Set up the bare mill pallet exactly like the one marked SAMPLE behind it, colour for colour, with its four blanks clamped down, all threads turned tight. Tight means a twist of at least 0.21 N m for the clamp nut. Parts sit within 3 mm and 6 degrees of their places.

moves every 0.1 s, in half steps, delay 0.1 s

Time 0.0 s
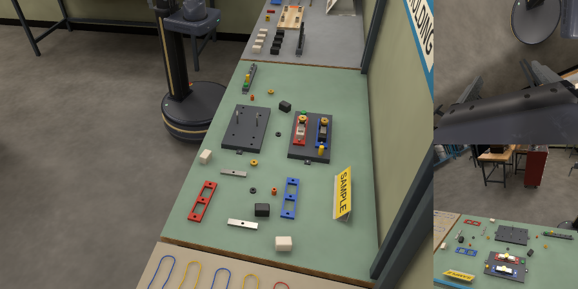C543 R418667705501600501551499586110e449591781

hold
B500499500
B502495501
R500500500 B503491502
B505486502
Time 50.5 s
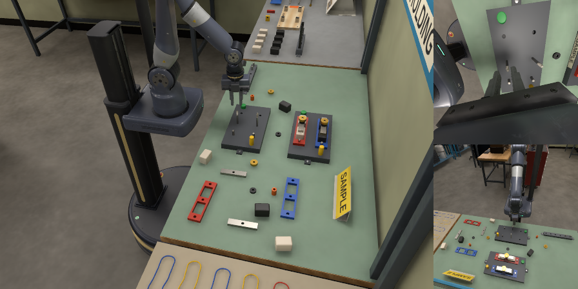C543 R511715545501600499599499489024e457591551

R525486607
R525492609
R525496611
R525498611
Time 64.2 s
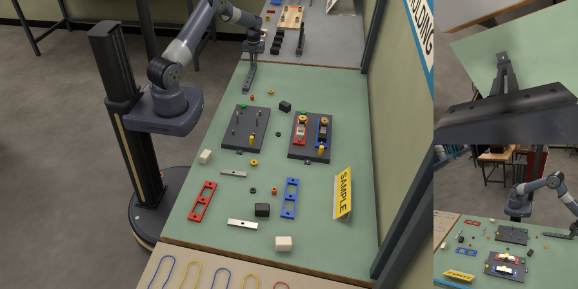C543 R539740661500600500596500472009e491631610

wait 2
R498482498
R498466498
R498470498
R498482494
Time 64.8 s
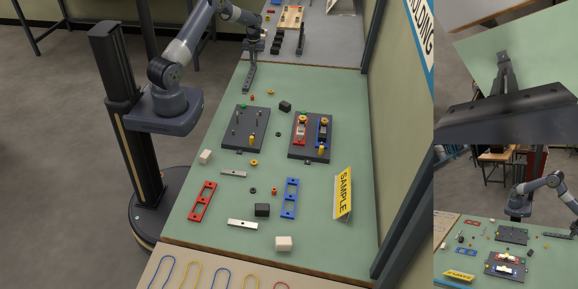C543 R538736661500600500596500472009e490630609

R495478480
R492468460
R485462433
R480464411
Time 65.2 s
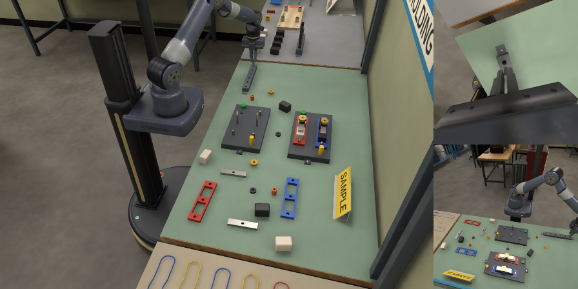C543 R538731657500600500596500472009e489624606

R476468401
R476472397
R476478399
R476480399
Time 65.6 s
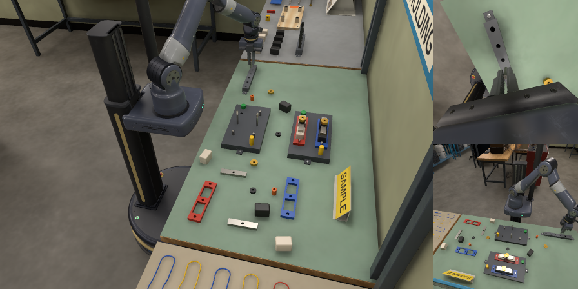C543 R533724636501600501596500472009e484611593

R476482397
R476484397
R476488397
R476490397
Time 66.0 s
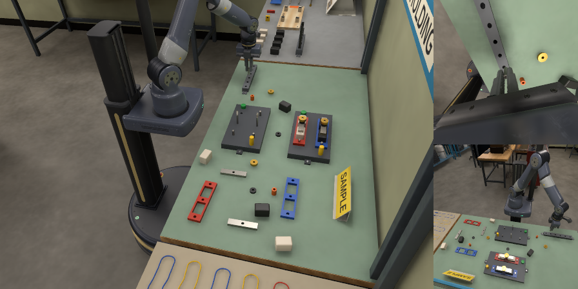C543 R528721614501600501596500472009e478602580

R476492397
R476496397
R476500397
R476504395
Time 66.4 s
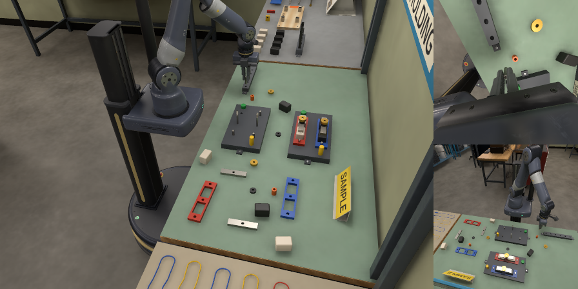C543 R523719592500600501596500472009e472597568

R476510397
R478518401
R480532409
R481544421
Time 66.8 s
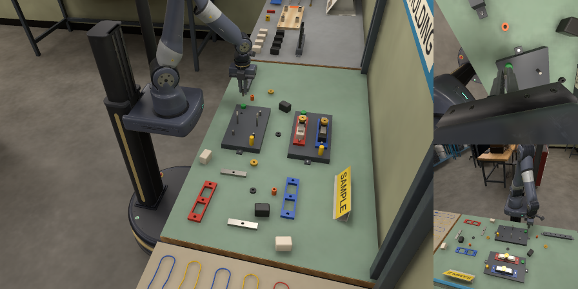C543 R519722570500600501596500472009e469594559

R490542452
R497534478
R498520494498498500500
hold
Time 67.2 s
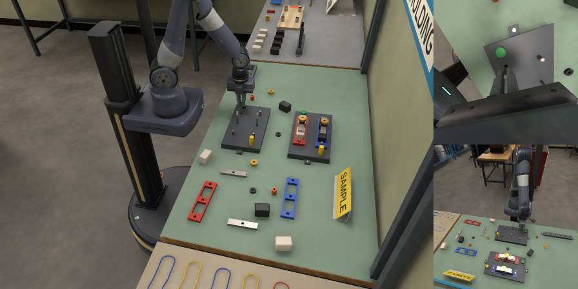C543 R516730558500600501596500472009e476597555

hold
hold
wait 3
R500506498
R500512496502502502500
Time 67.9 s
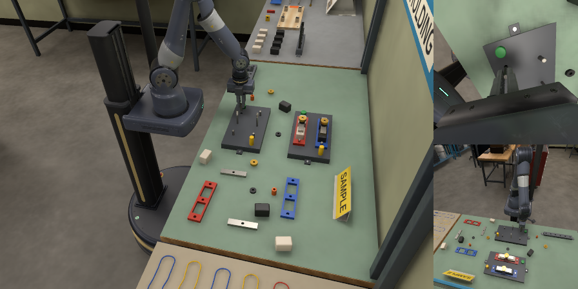C543 R516731558500600500596500472009e476597556

R500512496
R498510498
R498508500
R498510500
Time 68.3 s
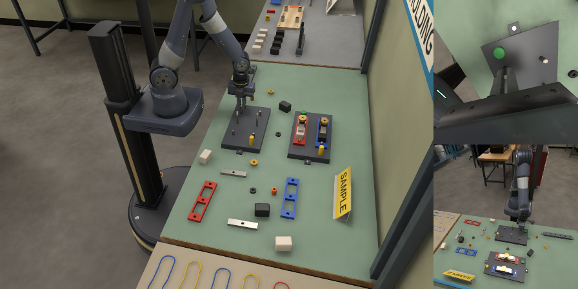C543 R516734558499600501596501471009e479599555

R498512500
R498516500
R500514498
R500512498
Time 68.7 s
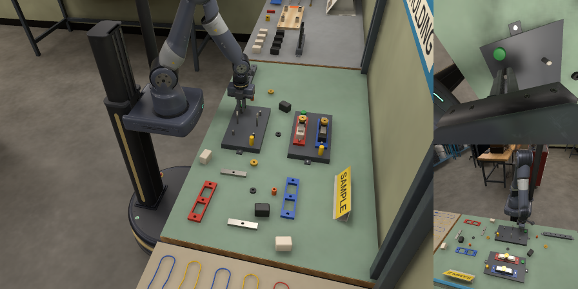C543 R516737558499600501596501471009e482600556

hold
R498502500
hold
hold
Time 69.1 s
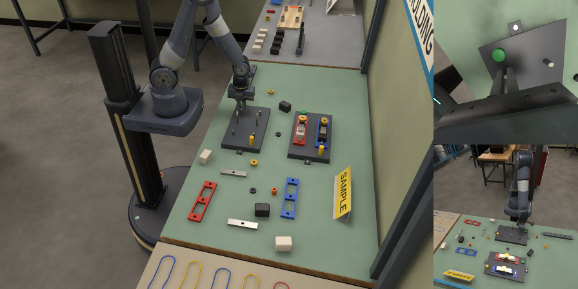C543 R516738558499600501596501471009e484601556

R498502500500498500510
hold
hold
R500498498
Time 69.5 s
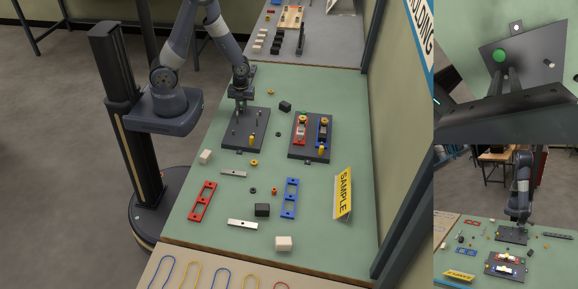C543 R516738558499600501596501472019e484601556

R500488498
R500474500
R498470500
R498482498
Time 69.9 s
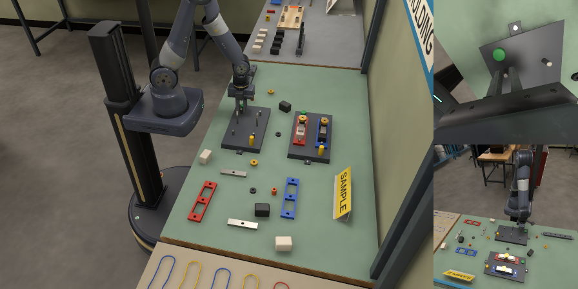C543 R516736558499600501596501472019e482600556

R496476492
R493450482498502500500
R484434459498502498508
R475436435
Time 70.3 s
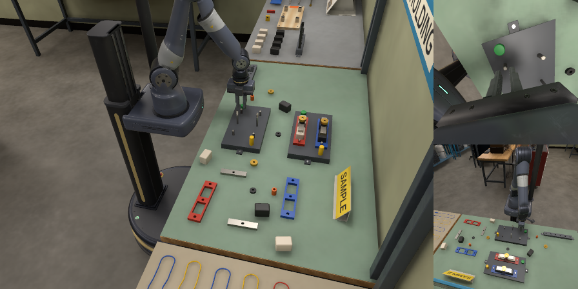C543 R516729556500600500596501472019e474596555

R470450417500502500513
R464464406
R462476402498502502509
R462484400
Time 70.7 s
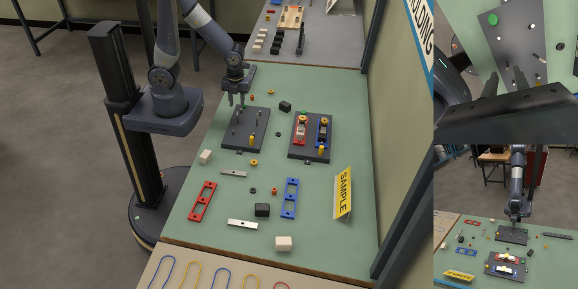C543 R510717539501600501596500471036e459591550

R464492400498500502509
R464496398
R462500398498502502509
R462502398
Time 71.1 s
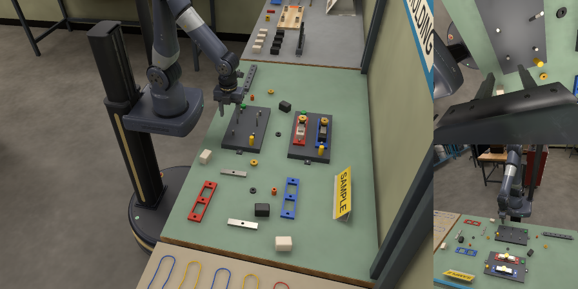C543 R502715518500600501595500470053e455591545

R462506400498502500500
R462510398
R464512400
R464514398498502502500
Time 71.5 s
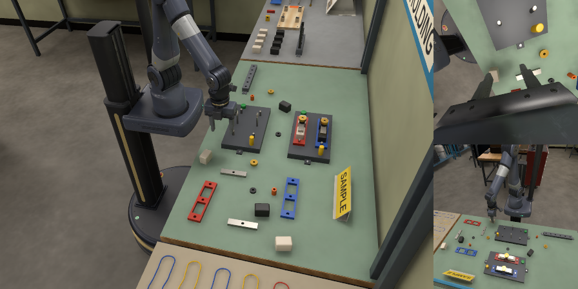C543 R494716497501600500595499469062e456592536

R464516402
R462520400
R462522400500502500500
R464524402
